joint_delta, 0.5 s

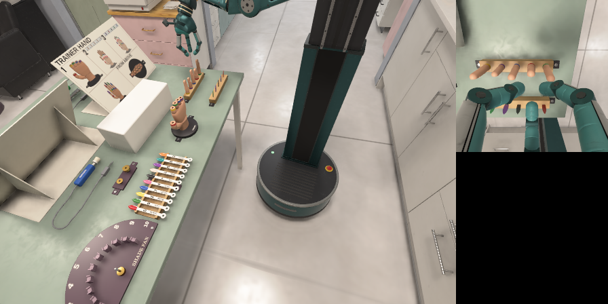R joints 96 59 43 38 -88 110, 85 -597 1028, 0 0 -100, -92 38 0, 24, tips 0 -20 153, 18 10 152, -17 10 152. Torso joints 757. Base. Camera 922 9 1556, -54 -30 -79, -41 91 -7

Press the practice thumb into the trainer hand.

R500504517500484513499t500500500i500500500m500500500 T448
